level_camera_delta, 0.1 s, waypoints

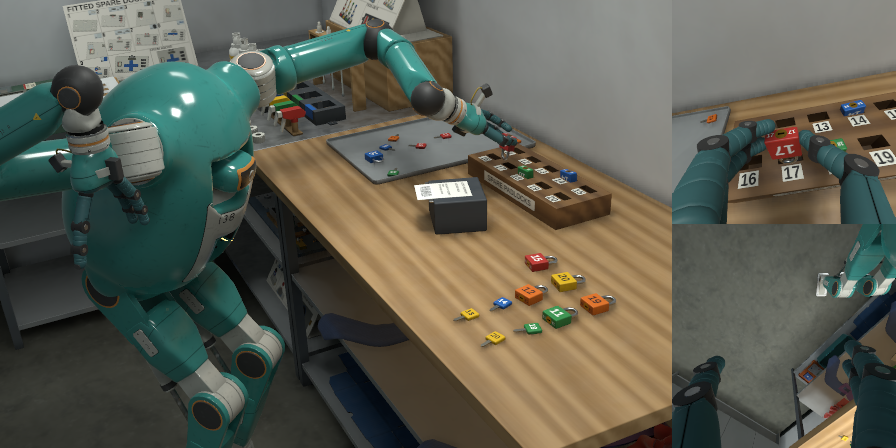R -395 564 1143, 0 100 0, 39 0 92, 126, tips 0 -75 146, 12 74 147, -12 74 147. L 334 692 1774, 78 54 32, 25 19 -95, 28, tips 0 24 145, 12 -17 146, -12 -25 147. Base. Camera 818, -3 45 89, 100 8 0

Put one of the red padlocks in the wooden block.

R500500500 L509506503500500500485t500494498i500500500m500510498 B500500500
